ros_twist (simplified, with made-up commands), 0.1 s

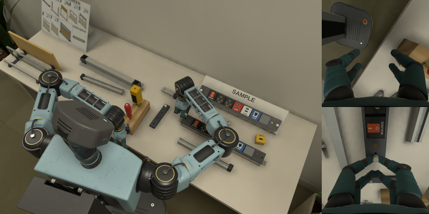R 512 -192 808, 0 0 -100, -97 25 0, 8, tips 19 -11 131, 19 13 131, -19 5 131, -19 -7 130. L 278 42 809, 0 0 -100, 96 27 0, 66, tips 19 41 131, 19 -41 131, -19 -41 131, -19 41 131. Base. Camera -153 -324 1902, 51 19 -84, 30 -95 -3

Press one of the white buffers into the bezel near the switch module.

right_twist: {linear: {x: 0.001, y: -0.007, z: -0.029}, angular: {x: 0.00, y: 0.00, z: 0.00}}
right_gripper: {position: 0.000}
right_thumb: {thumb_x: 0.000, thumb_y: 0.000, thumb_z: 0.000}
right_index: {index_x: 0.000, index_y: 0.000, index_z: 0.000}
right_middle: {middle_x: 0.000, middle_y: 0.000, middle_z: 0.000}
right_ring: {ring_x: 0.000, ring_y: 0.000, ring_z: 0.000}
left_twist: {linear: {x: 0.000, y: 0.000, z: 0.000}, angular: {x: 0.00, y: 0.00, z: 0.00}}
left_gripper: {position: 0.066}
left_thumb: {thumb_x: 0.000, thumb_y: 0.000, thumb_z: 0.000}
left_index: {index_x: 0.000, index_y: 0.000, index_z: 0.000}
left_middle: {middle_x: 0.000, middle_y: 0.000, middle_z: 0.000}
left_ring: {ring_x: 0.000, ring_y: 0.000, ring_z: 0.000}
cmd_vel: {linear: {x: 0.000, y: 0.000}, angular: {z: 0.00}}
